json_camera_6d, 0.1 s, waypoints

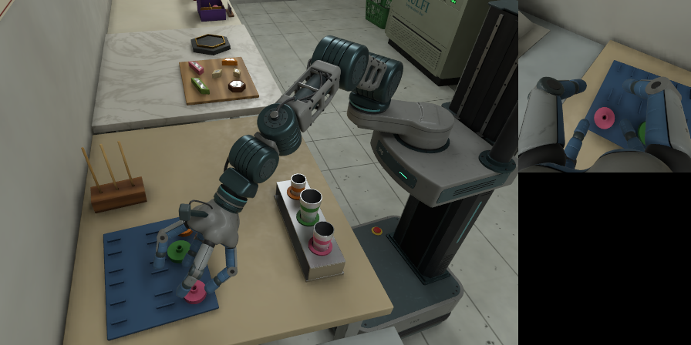R -142 196 739, -51 85 15, -10 -24 97, 89, tips 0 -54 158, 54 0 158, 0 54 158, -54 0 158. Base. Camera 735, 2 -74 -67
{"arm": {"position": [-0.142, 0.196, 0.739], "rotation": [-0.857, -0.473, -0.205, -0.101, -0.236, 0.967], "gripper": 0.089, "thumb": [0.000, -0.054, 0.158], "index": [0.054, 0.000, 0.158], "middle": [0.000, 0.054, 0.158], "ring": [-0.054, 0.000, 0.158]}, "base": [0.000, 0.000, 0.000]}

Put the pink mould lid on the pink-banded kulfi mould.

{"arm": {"position": [-0.149, 0.225, 0.757], "rotation": [-0.857, -0.473, -0.205, -0.101, -0.236, 0.967], "gripper": 0.089, "thumb": [0.000, -0.053, 0.158], "index": [0.055, 0.000, 0.158], "middle": [0.000, 0.053, 0.158], "ring": [-0.054, 0.000, 0.158]}, "base": [0.001, 0.000, 0.000]}
